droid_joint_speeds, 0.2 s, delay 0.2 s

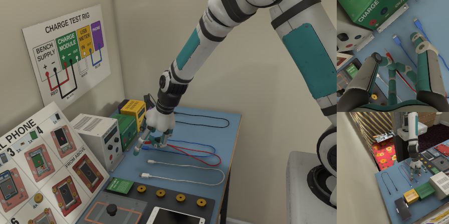R joints 27 30 112 28 21 129, 614 -224 64, 35 0 -94, -94 1 -35, 1, tips 0 -1 130, 69 -22 152, 9 9 134, -8 9 134, -75 -25 151. Torso joints 647. Base. Camera 272 520 647, 30 -81 -50, -94 -33 -4

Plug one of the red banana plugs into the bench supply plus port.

[0.01, -0.02, 0.01, -0.01, 0.01, 0.00, 1.00, 0.000, 0.000, 0.000, -0.106, 0.033, 0.004, 0.000, 0.000, 0.000, 0.000, 0.000, 0.000, 0.107, 0.038, 0.014, 0.000, 0.000, 0.000, 0.00]
